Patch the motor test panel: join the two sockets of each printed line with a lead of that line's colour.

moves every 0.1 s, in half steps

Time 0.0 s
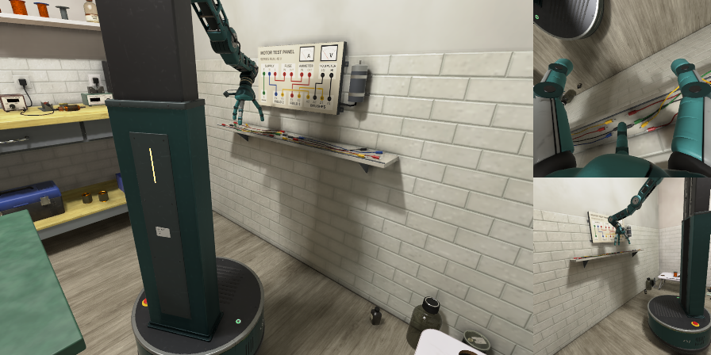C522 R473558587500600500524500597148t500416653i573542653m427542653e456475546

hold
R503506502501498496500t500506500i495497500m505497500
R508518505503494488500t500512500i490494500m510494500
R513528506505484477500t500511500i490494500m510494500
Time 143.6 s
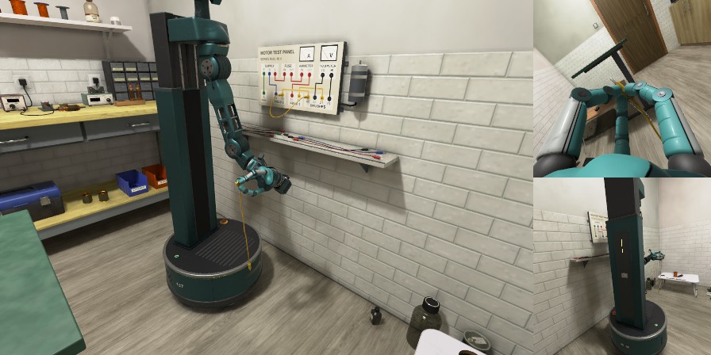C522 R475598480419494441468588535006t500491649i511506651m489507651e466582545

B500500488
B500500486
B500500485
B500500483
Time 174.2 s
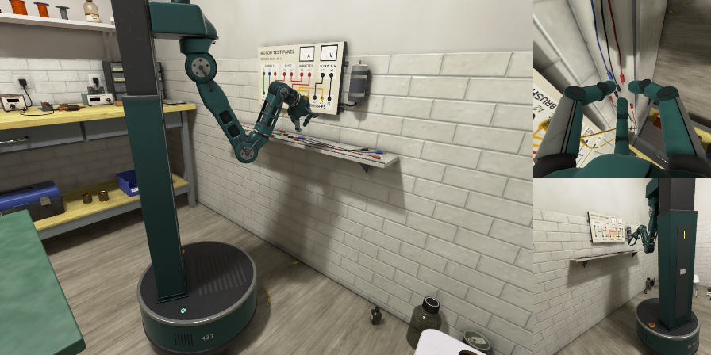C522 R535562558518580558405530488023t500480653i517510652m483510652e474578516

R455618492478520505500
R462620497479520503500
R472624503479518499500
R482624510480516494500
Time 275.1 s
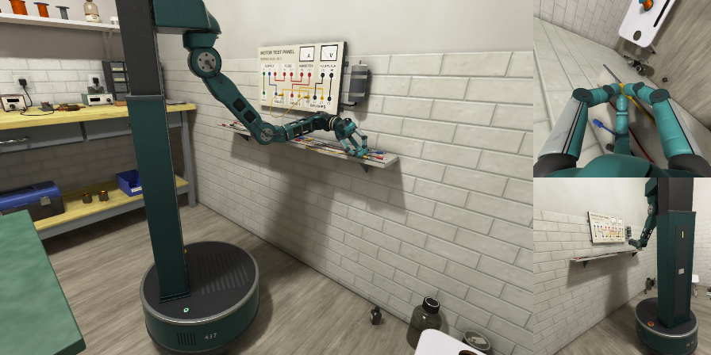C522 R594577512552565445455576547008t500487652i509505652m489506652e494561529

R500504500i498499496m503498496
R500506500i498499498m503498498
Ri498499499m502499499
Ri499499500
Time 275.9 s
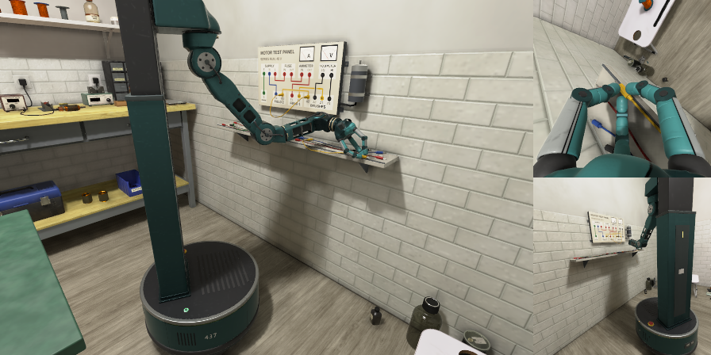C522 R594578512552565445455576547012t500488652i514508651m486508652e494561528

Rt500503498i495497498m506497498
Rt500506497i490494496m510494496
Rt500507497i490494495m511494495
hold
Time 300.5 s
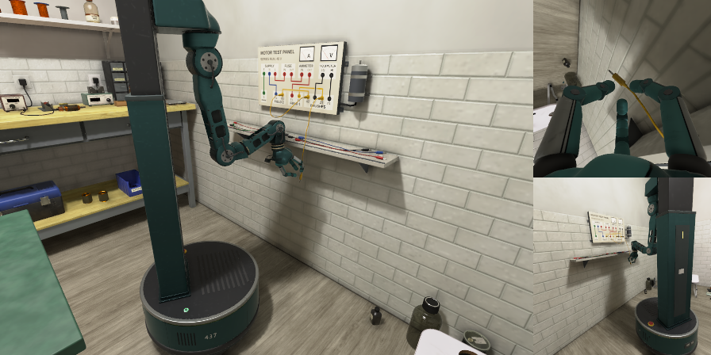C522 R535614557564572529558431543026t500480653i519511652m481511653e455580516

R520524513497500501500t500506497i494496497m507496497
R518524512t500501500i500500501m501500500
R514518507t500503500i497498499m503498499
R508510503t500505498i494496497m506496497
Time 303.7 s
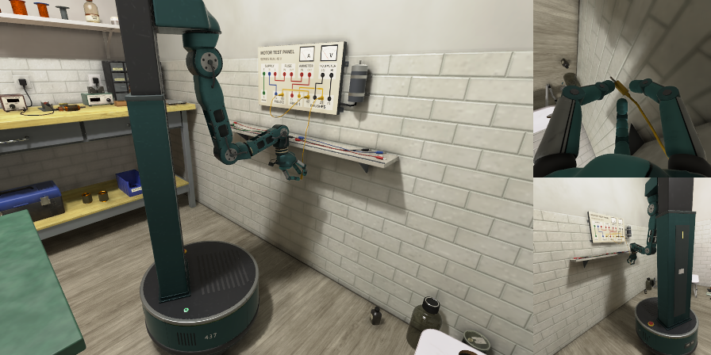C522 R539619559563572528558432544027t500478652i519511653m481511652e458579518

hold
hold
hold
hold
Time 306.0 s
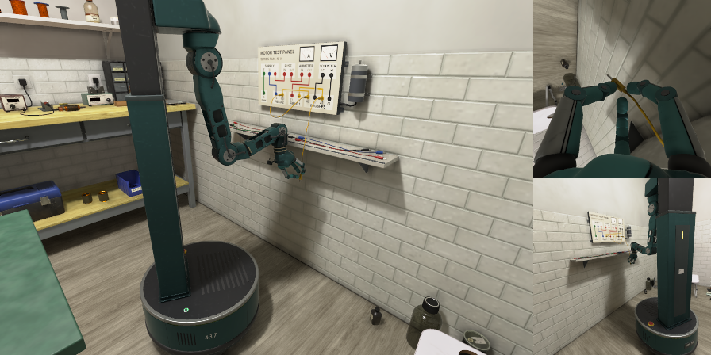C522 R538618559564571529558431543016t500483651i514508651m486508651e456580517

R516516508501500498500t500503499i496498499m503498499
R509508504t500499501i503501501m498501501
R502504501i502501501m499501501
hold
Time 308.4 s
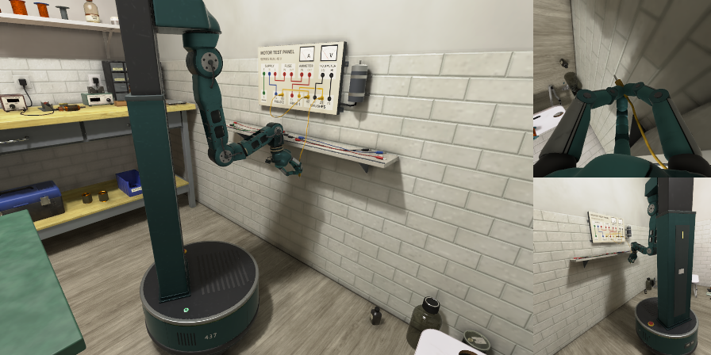C522 R536615559569567528558427535003t500495650i509505652m489507652e453580515

R450424515528544483500
R444410521536548478500
R443402522541552477500
R445396522546552477500
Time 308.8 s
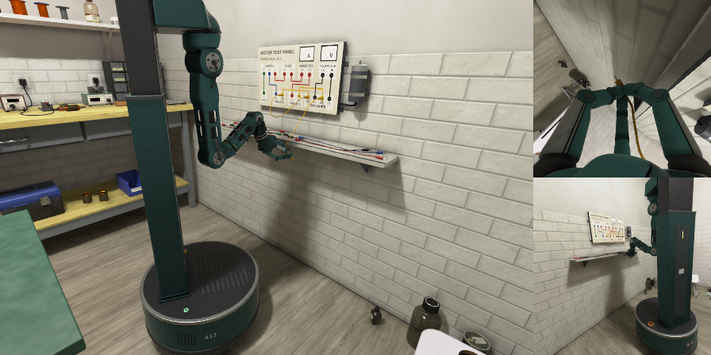C522 R523593563587548513550414489003t500495650i509505652m489507652e444581510

R449394524547552478500
R452396526549552480500
R453396529552552479500
R454396530555552478500
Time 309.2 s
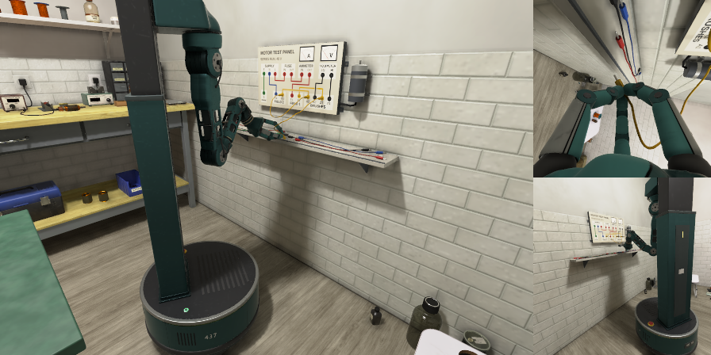C522 R513570568594533493524421444003t500495650i509505652m489507652e445581514

R457396529557552482500
R462396525559550486500
R469398523563548488500
R477400524565546492500
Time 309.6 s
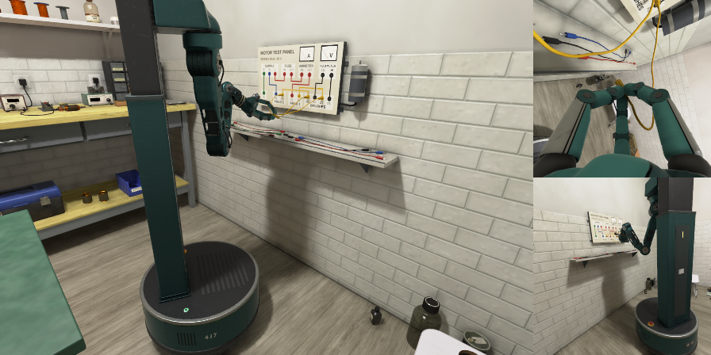C522 R506550572592531475494449414003t500495650i509505652m489507652e447577534

R490402527566542498500
R503408535567536503500
R518416545571530505500
R539428554573520509500
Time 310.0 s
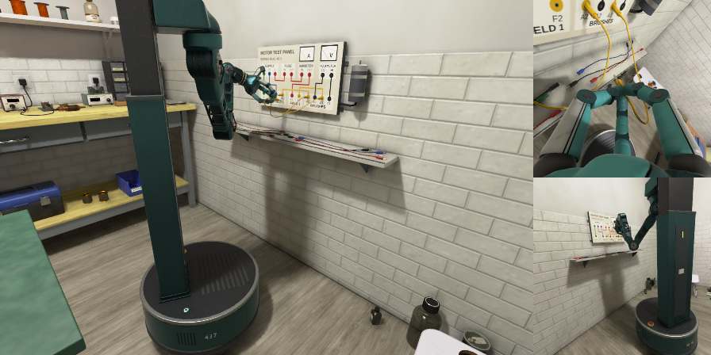C522 R506529581582550472467501406003t500495650i509505652m489507652e449565559

R555442558576508509500
R569462555576498509500
R575484546574488508500
R568506535568480509500
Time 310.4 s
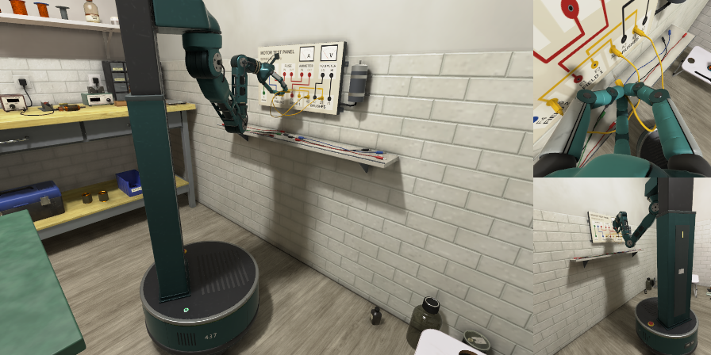C522 R521523593577563506467548419003t500495650i509505652m489507652e463558564

R552522522563476510500
R535528513551478509500
R522528507538482508500
R517524506521488504500
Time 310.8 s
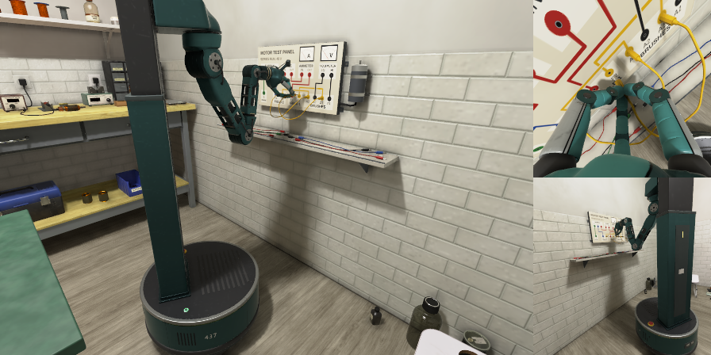C522 R528528597570561538474571435003t500495650i509505652m489507652e470567548

R514518507509494501500
R508510505
hold
R500500500500500500500
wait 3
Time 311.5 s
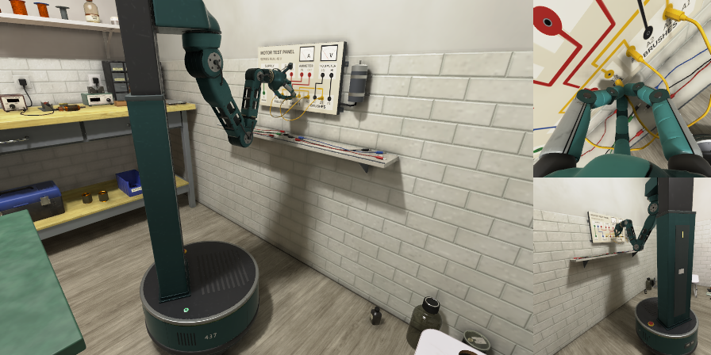C522 R529529598569560540474572436003t500495650i509505652m489507652e470569544

R503498502499490497500
R506496506499480497500
R508498505
R507500504500494500500
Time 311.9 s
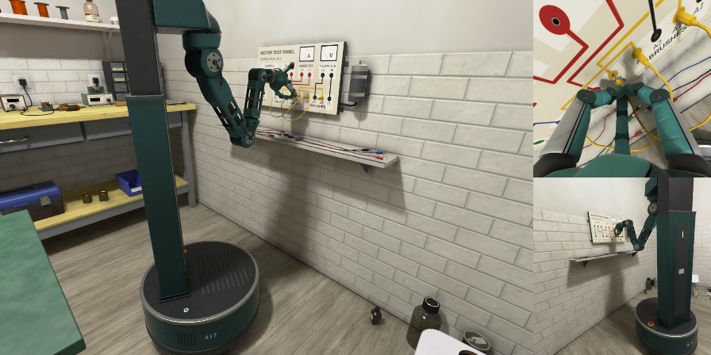C522 R530529599566559546481572434003t500495650i509505652m489507652e472569542

R506502506
R504502505
hold
R503500502
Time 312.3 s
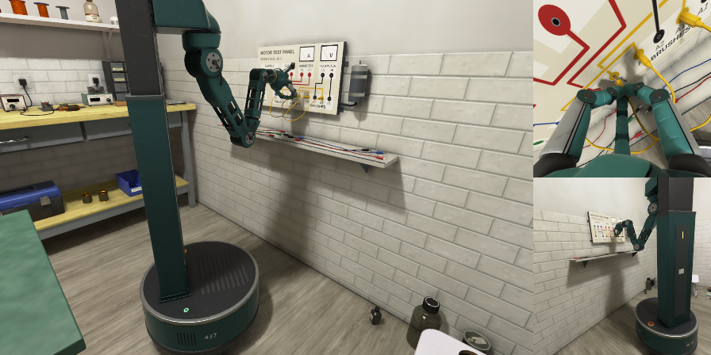C522 R531529600566559546482572433003t500495650i509505652m488507652e473569542

hold
hold
R505502503
R507502507
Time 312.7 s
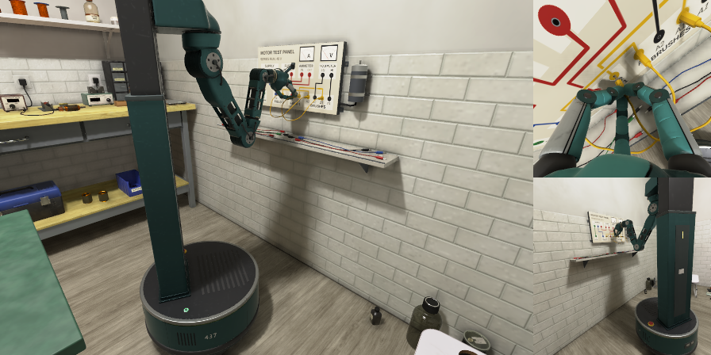C522 R531529600566559546482572433002t500495650i509505652m488507652e473569542

R509502508
hold
R510502507
hold
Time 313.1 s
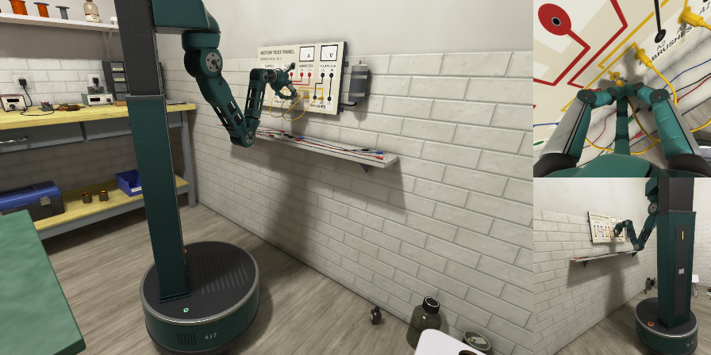C522 R531529601566560546482572433002t500496650i509505652m488507652e473568543

hold
hold
R502500497
R494500491
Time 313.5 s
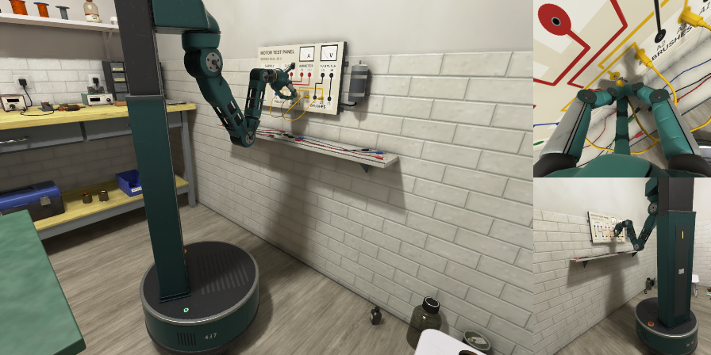C522 R531529600566559546482572433002t500495650i509505652m488507652e473569542

R492502495
R493502500t500501499i492495496m509495496
R498500503t500502499i491495495m510494495
R501500506t500503498i490494494m511493494
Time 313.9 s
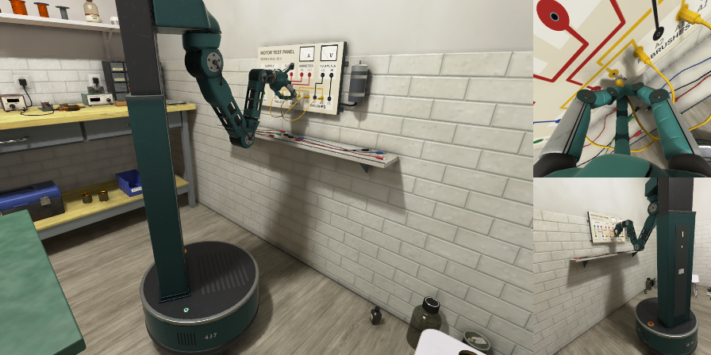C522 R530530600566559546482572433002t500495650i509505652m488507652e472569542

R506500506t500504498i489494493m512493493
R507502504i488493493m513492493
Rt500504498
Rt500502499i490494495m511494494
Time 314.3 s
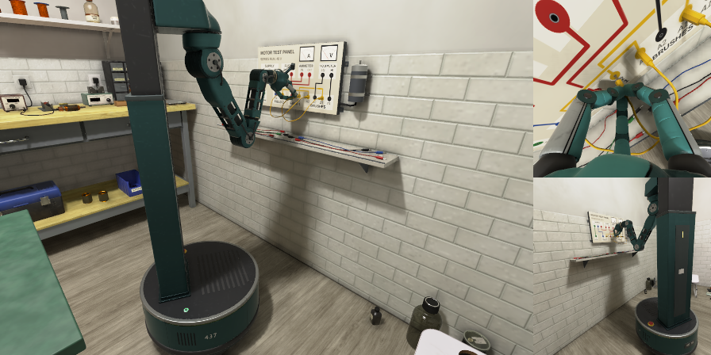C522 R531530601566559546482572433001t500496650i508505652m488507653e472569542

Rt500499500i494496497m508496496
R500500500
Rt500501500i492496496m509495496
Rt500503499i491495495m510494495
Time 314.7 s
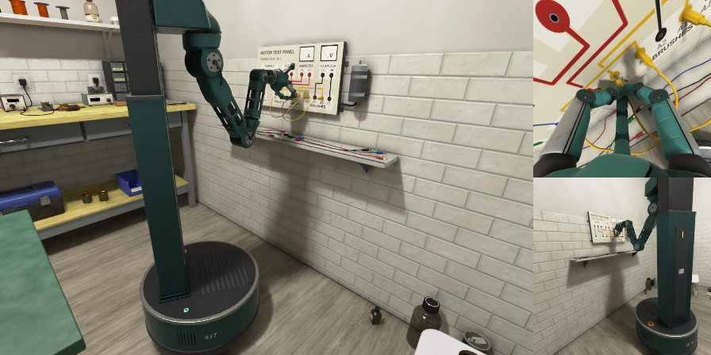C522 R531530601566559546482572433002t500495650i509505652m488507653e472569542

Ri490494494m511493494
R504498501t500504498i489494493m513493493
R508496503t500504498i488493493m514492492
R510498507t500503499i490494495m512493494
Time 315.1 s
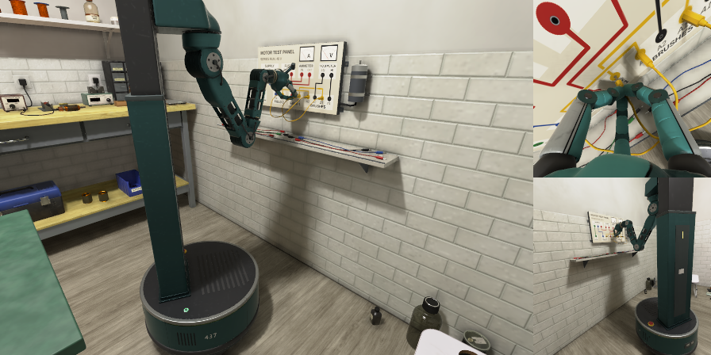C522 R531530601566559546482572433001t500496650i508505652m488507653e473569543

R513500509t500500501i494496497m508495496
R517502514
R519504515i493496496m509495495
R519506515
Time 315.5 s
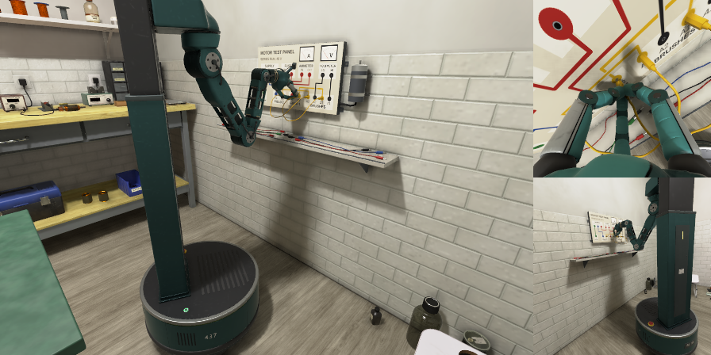C522 R532529602566560546482572433001t500497650i508505652m487507653e473568543

R521508516
R519508515
Rt500501499i491495496m510494496
Rt500502498i490494495m511494495
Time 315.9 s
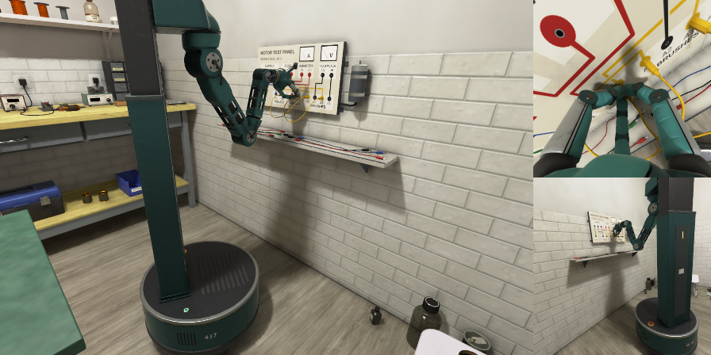C522 R534529603566559546482573434001t500496651i509505652m488507652e474568543

Rt500503498i489494494m512493494
Rt500504497i488493493m513493493
Rt500505497i487492492m514492492
hold
R503504502t500500499i491495495m510494495
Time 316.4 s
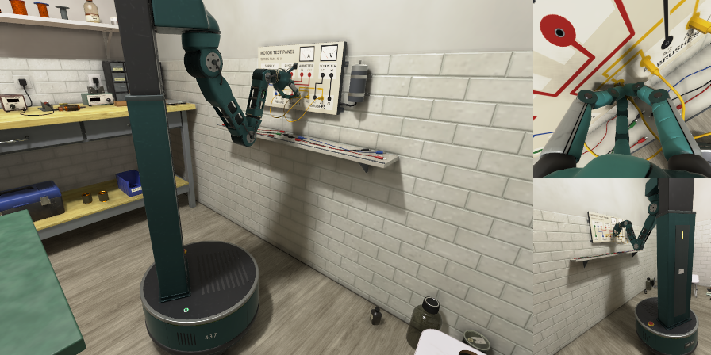C522 R534529603566559547482573434001t500496650i509505652m489506652e474568543

R498502499t500492501i500500498m502499498
R500500500t500487503i506503500m496502500
R498498499t500488503i506504501m495503500
R497496498500502500500i506504501
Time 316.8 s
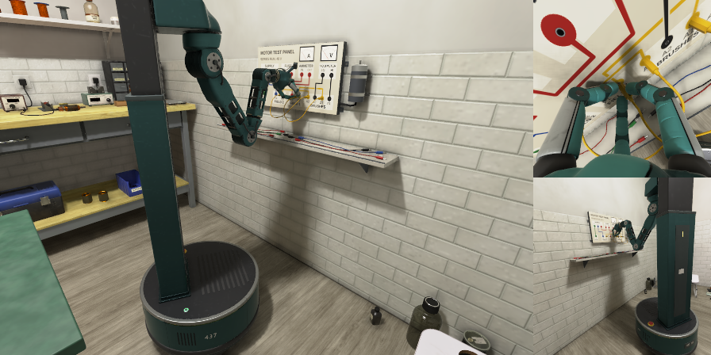C522 R534529603566559546481572433016t500484652i514508652m486508652e474567544

R495496497503504499500
R491500492504508498500i501500500
R487506487504510498500
R492510487504508498500
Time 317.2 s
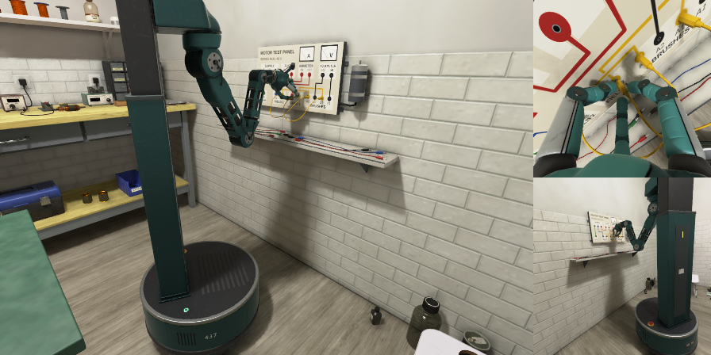C522 R532529601569557544479574436020t500482653i516509652m484509652e471569543

R498510492503506499500m501500500
R502506497
R500504500500502500500
hold
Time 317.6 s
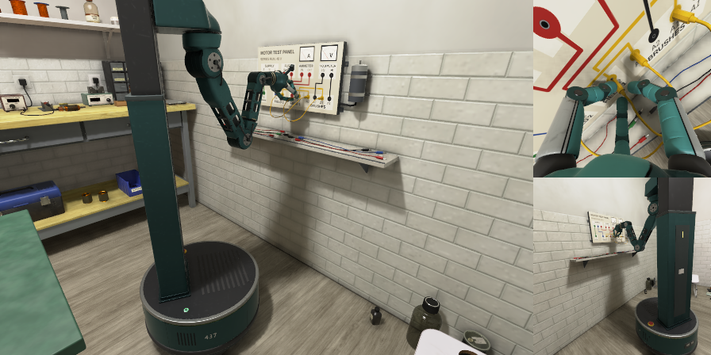C522 R532531600570557543477575438019t500482653i516509652m485509652e469570542

R500500500t500503500i498499500m502499500
Rt500506500i496498500m504498500
Ri496498500m504498500
Rt500506500i496498500m504498500
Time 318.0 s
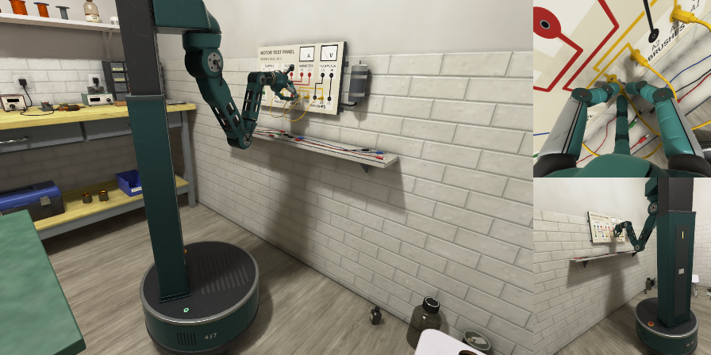C522 R532531600570557543477575438011t500487653i512507652m488507652e469570542

Rt500501499i496498500m504498500
Rt500500499i496498500m504498500
Ri496497500m502499500
Rt500501500i499500500
Rt500511495i488493492m513492492
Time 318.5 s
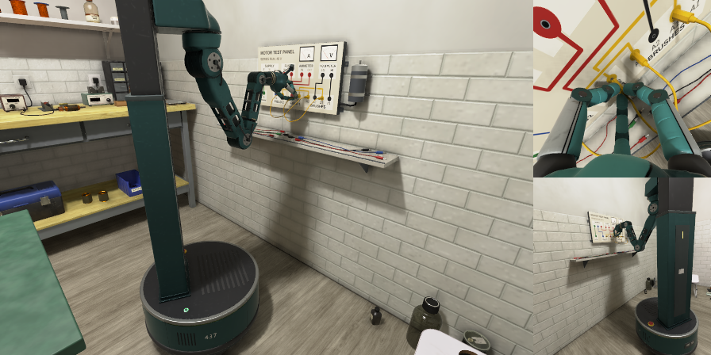C522 R532530600570557543477575438007t500487652i509505653m490506653e469570542

Rt500518490i478487484m523487484
Rt500518489i477487482m524486482
R503498502i478487484
R506498506t500515491i478487484
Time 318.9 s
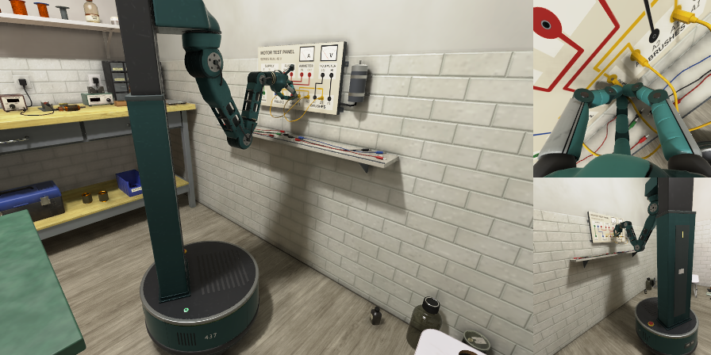C522 R532530600570557543478575438001t500492650i508504652m492505652e469570542

R511500509t500517490i475486481m526485480
R515502514t500519488i473484478m528484477
R518502516t500517489i474485479m527484478
R520504520t500513492i478488484m522487484
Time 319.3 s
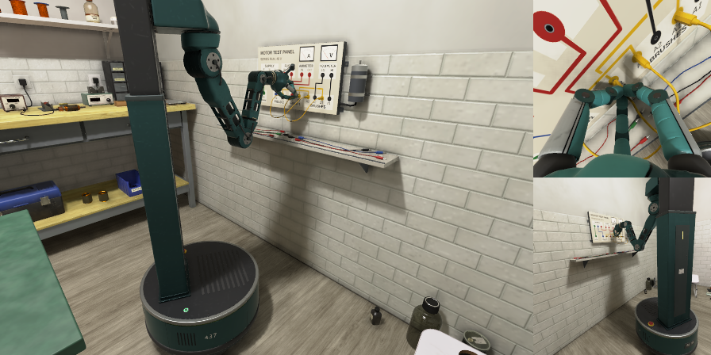C522 R533530601570557542477575437000t500494650i508504651m492505652e470569543

Rt500509495i483490489m517490489
R517506514t500505498i488493493m512493493
Rt500501500i494496497m507496497
hold
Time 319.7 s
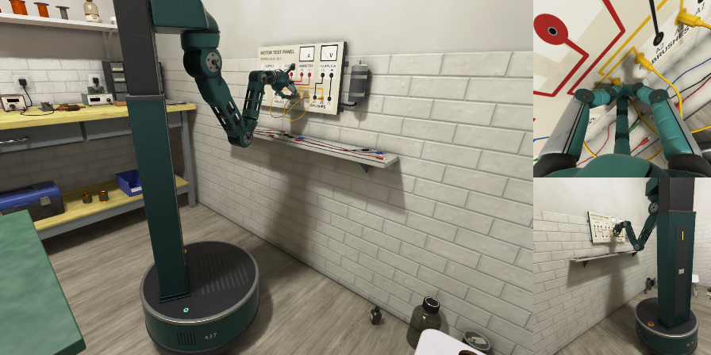C522 R533530602570557543477575438001t500493650i508505651m491505652e470569543

Rt500501500
hold
R516508513
R510506507
R503502502
R502502501t500498500i497498498m504498498
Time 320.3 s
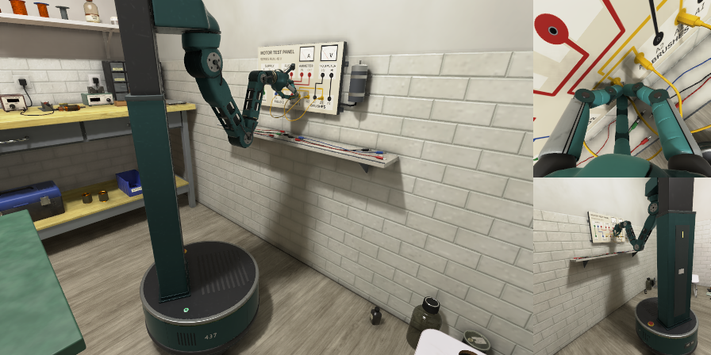C522 R533530602570557543477575438002t500492651i508505652m491505652e470569543

R500502500t500493501i503502500m498501499
Rt500490502i507504501m493504500
R500500500t500491501i508504500m493504500
R500496500i506503501
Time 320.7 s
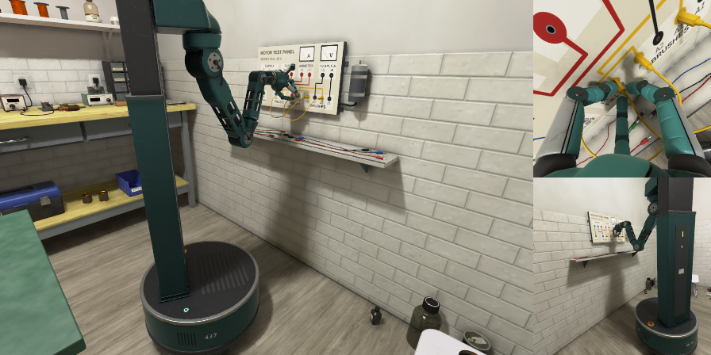C522 R533530602570557543477575437018t500482652i515509652m485509652e470569543

R497492498t500498500
R492490497i501500500
R491490496
R490490493
